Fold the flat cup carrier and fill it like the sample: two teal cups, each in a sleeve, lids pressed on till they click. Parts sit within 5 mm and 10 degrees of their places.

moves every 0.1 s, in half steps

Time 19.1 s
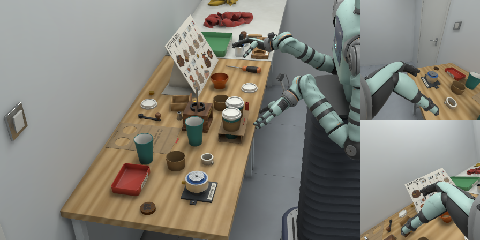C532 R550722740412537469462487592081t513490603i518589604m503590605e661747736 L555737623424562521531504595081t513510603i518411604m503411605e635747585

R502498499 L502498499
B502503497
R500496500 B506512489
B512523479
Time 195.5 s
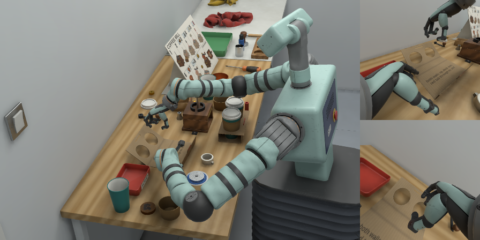C532 R457763654493598481406500533026t513513591i513566591m505536563e546740691 L471778617542574552583493444060t513510603i512412604m505463562e497738511

R523498544 L519496544 B499516508
R521498548500504500500 L517496545500502500500 B499517508
R520498546 L517498545498504501500 B499516508
R522496545500502500500 L515498546 B499516508
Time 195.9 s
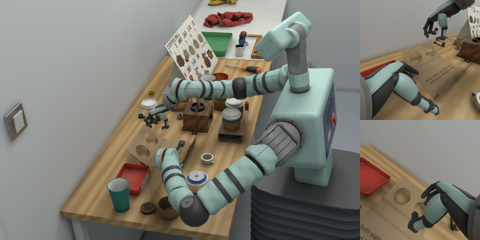C532 R458763654493598481406500533026t513513591i513566591m505536563e546742689 L471778617542574552582492444060t513510603i512412604m505463562e494741510

R522496550500504500500e523496533 L516496548501502502500 B499517508
R522496550500504500500 L518496547501504502500 B499517508
R522498547499504498500 L517498545500504500500 B499517509
R523496549 L518496547 B499517509
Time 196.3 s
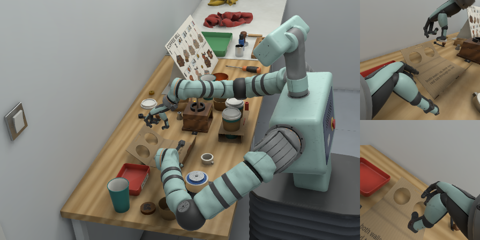C532 R458763654493598480406500533026t513513591i513566591m505536563e547741688 L471778617542574552582493444060t513510603i512412604m505463562e491744509

R522496550502504499500 L518496547500502500500 B499517508
R522498550 L518496547500504500500 B499517508
R523498549500504500500 L518496547500504500500 B499517509
R522496547500504500500 L517496545501504502500 B499517509
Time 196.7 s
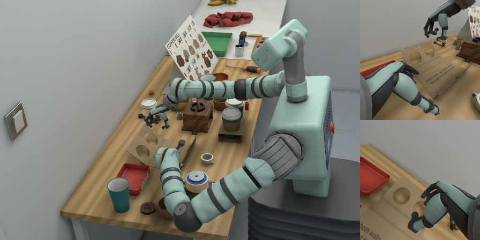C532 R458763655494598481406500533026t513513591i513566591m505536563e548741686 L471778618542574552582492444060t513510603i512412604m505463562e489746509

R521496548500504500500 L517498545 B499517508
R522498545 L515498546500502500500 B499517508
R522496545500504500500 L517496545500504500500 B499517508
R522498545 L516496543 B499516508
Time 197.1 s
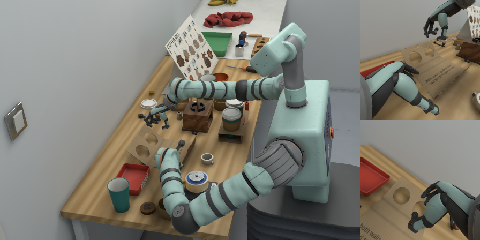C532 R458763655494598481406500533026t513513591i513566591m505536563e549741683 L471778618542574552582492444060t513510603i512412604m505463562e488748509

R519498544500504500500 L516496543501502502500 B499515508
R519496544 L517496541500504500500 B499515508
R521496543500502500500 L515496541 B499516508
R519496540500504500500 L515496540500502500500 B499515507
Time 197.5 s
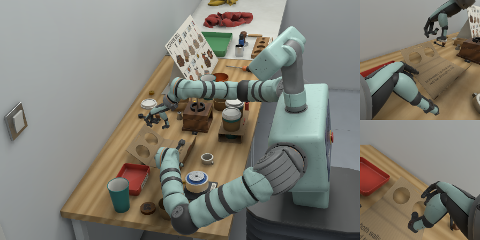C532 R458763655494598480406501533026t513513591i513566591m505536563e551740680 L471778618542574552582492444060t513510603i512412604m505463562e487748509

R518496538 L515498537 B499514507
R518496538502502499500 L515496535501504502500 B499514507
R518498538502502499500 L513496536 B499514507
R516496534500504500500 L512496534502502499500 B500513507
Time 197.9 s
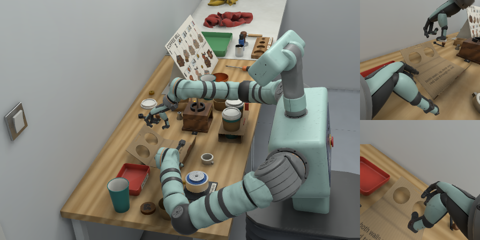C532 R458763655494598481406501533026t513513591i513566591m505536563e552739677 L471778618542574552582493444060t513510603i512412604m505463562e487748509

R516496532 L513496532502502499500 B500513506
R515498531500502500500 L512498530500502500500 B499512506
R515496531 L512498530 B499511506
R516496528500502500500 L513496527501502502500 B499510505
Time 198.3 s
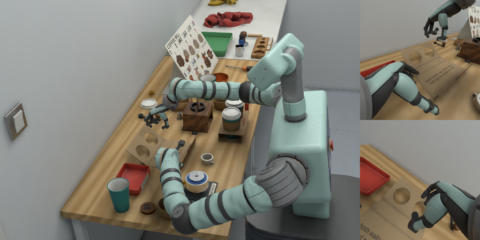C532 R458763655494598480406501533026t513513591i513566591m505536563e553738674 L471778618542574552583492444060t513510603i512412604m505463562e488748509

R515496526 L512496525 B500510505
R512496525500502500500 L509496524500502500500 B500510505
R509498523 L508496521500502500500 B499509504
R510496520502502499500 L509496518 B499508504
